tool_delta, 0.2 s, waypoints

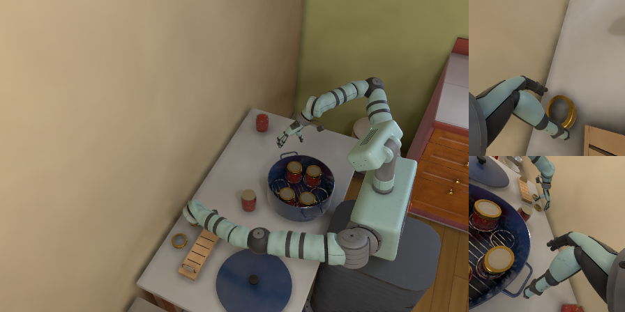R 191 1304 1182, 0 100 0, -97 0 -24, 81, tips 12 -10 103, 18 89 104, 3 90 106. L -226 1465 927, 0 100 0, 36 0 -93, 81, tips 12 7 104, 18 -86 105, 3 -86 105. Base. Camera 2345, -3 76 65, 100 4 0

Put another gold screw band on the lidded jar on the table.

R500500500t500500501i500499500m500500500 L500501514500500500490t500491502i500502501m500503500 B500500500
